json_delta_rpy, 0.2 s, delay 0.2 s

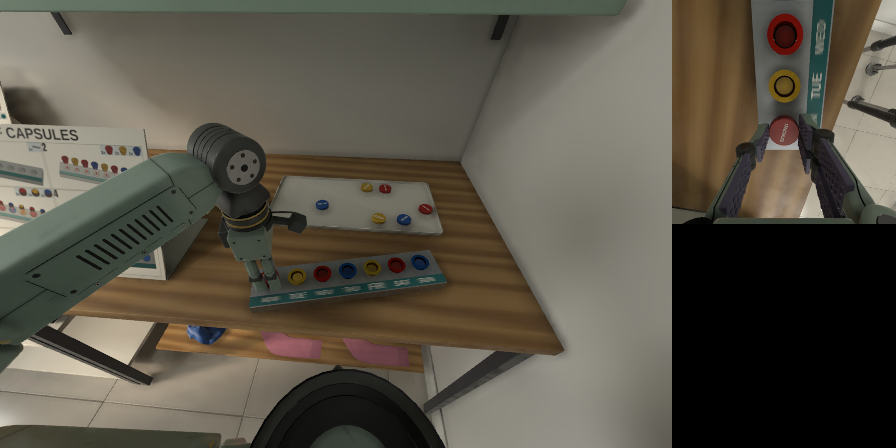R 487 167 853, 0 0 -100, -97 -24 0, 36. Base. Head 6 45. Camera 237 9 1247, 71 8 -70, 11 -99 0

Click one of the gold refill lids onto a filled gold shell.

{"arm": {"position": {"x": 0.0, "y": 0.1, "z": 1.4}, "grip": 0.39}}
